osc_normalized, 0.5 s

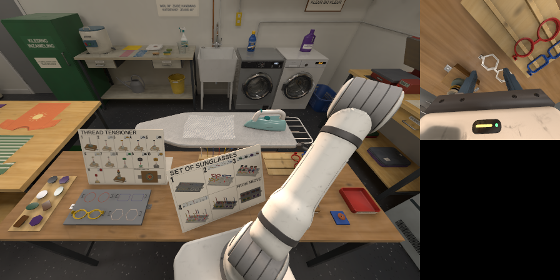R 337 -449 940, 0 0 -100, 59 -81 0, 59. Base. Head -14 44. Camera 3 131 1636, 69 -17 -70, -24 -97 0

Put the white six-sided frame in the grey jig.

[-0.035, -0.139, -0.144, 0.001, -0.001, -0.883, -0.07, 0.000, 0.000, 0.000, 0.000, 0.000]
